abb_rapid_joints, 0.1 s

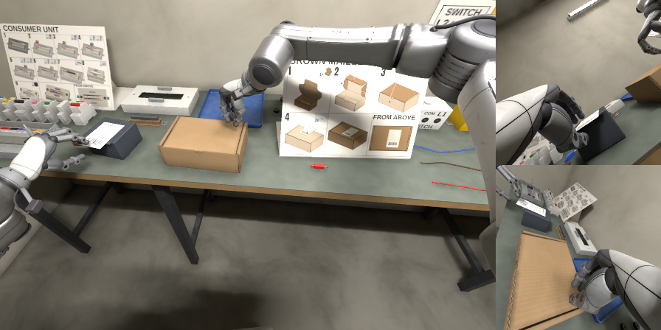R joints 91 47 -82 86 -99 46 -151, 684 -9 124, 5 3 -100, 80 59 6, 12, tips 16 37 134, 24 65 136, 7 65 135, -11 65 131. L joints -2 58 -8 102 -26 6 82, 633 424 84, 74 -27 -62, -58 21 -79, 26, tips 15 -29 135, 25 -72 136, 6 -71 135, -11 -72 131. Torso joints 649. Base. Camera 135 -5 508, 68 -6 -73, -9 -100 0
T_ROB_R: MoveAbsJ [90.9,46.8,-82.4,86.4,-99.3,46.4,-151.0], vmax, fine, tool0;
T_ROB_R: g_MoveTo 11.6;
T_ROB_R: Set_thumb [16.3,36.8,134.3];
T_ROB_R: Set_index [24.5,64.6,135.5];
T_ROB_R: Set_middle [6.5,64.6,135.3];
T_ROB_R: Set_ring [-11.0,65.4,131.2];
T_ROB_L: MoveAbsJ [-1.7,58.0,-7.9,102.1,-25.8,6.0,82.4], vmax, fine, tool0;
T_ROB_L: g_MoveTo 26.2;
T_ROB_L: Set_thumb [15.0,-29.1,134.6];
T_ROB_L: Set_index [25.1,-71.8,135.6];
T_ROB_L: Set_middle [6.4,-71.3,135.0];
T_ROB_L: Set_ring [-11.4,-72.5,131.5];
Set_torso [648.9];
Set_base [0.0,0.0,0.0];

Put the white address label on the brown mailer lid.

T_ROB_R: MoveAbsJ [90.9,46.7,-82.4,86.4,-99.3,46.4,-151.0], vmax, fine, tool0;
T_ROB_R: g_MoveTo 11.4;
T_ROB_R: Set_thumb [15.9,36.8,135.0];
T_ROB_R: Set_index [24.5,64.8,135.6];
T_ROB_R: Set_middle [6.5,64.7,135.8];
T_ROB_R: Set_ring [-11.0,65.3,131.1];
T_ROB_L: MoveAbsJ [-0.9,58.0,-8.6,101.6,-25.8,5.8,82.4], vmax, fine, tool0;
T_ROB_L: g_MoveTo 25.6;
T_ROB_L: Set_thumb [15.5,-30.7,134.6];
T_ROB_L: Set_index [25.1,-70.4,135.6];
T_ROB_L: Set_middle [6.3,-71.4,135.0];
T_ROB_L: Set_ring [-11.4,-71.5,131.5];
Set_base [0.1,0.1,0.0];
